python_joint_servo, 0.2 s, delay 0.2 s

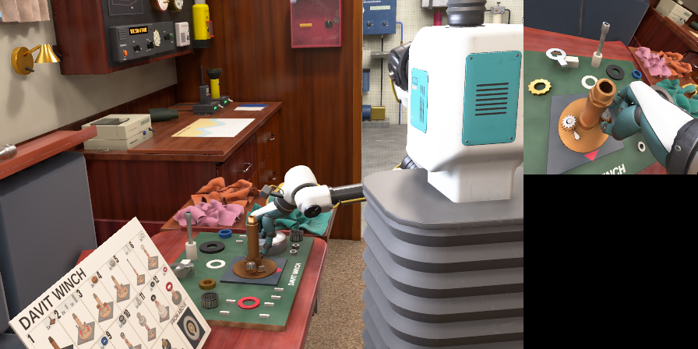R joints -21 26 111 -5 -60 74, 356 -389 66, 19 17 -97, 62 -79 -1, 19, tips 15 23 124, 15 71 125, 6 43 70, -10 40 63, -22 40 56. Torso joints 405. Base. Camera 429 980 677, -6 -96 -28, -100 8 -4
arm.servo_j([-0.359, 0.454, 1.929, -0.084, -1.048, 1.297])
arm.gripper.move(0.019)
arm.move_thumb(0.015, 0.023, 0.124)
arm.move_index(0.015, 0.071, 0.125)
arm.move_middle(0.006, 0.043, 0.070)
arm.move_ring(-0.010, 0.040, 0.063)
arm.move_little(-0.022, 0.040, 0.056)
torso.move(0.405)
base.move(0.000, 0.000, 0.000)

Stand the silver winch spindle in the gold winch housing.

arm.servo_j([-0.365, 0.567, 2.040, -0.005, -1.165, 1.310])
arm.move_index(0.015, 0.070, 0.125)
arm.move_middle(0.006, 0.043, 0.073)
arm.move_ring(-0.010, 0.040, 0.065)
arm.move_little(-0.022, 0.040, 0.058)
